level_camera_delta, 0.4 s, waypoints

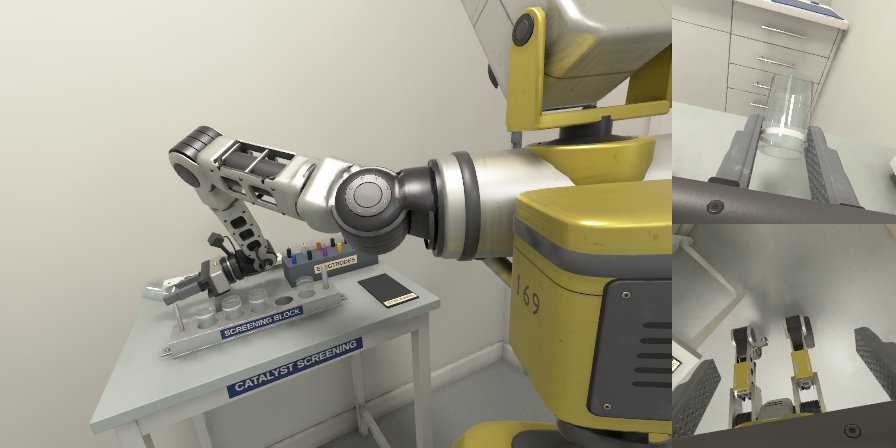R 434 67 637, 0 100 0, 99 0 -17, 110. L -394 286 590, -91 20 -37, -38 0 92, 35. Base. Camera 346, -3 27 96, 99 11 0

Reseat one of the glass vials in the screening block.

R500500500 L509480501503499491492 B500500500
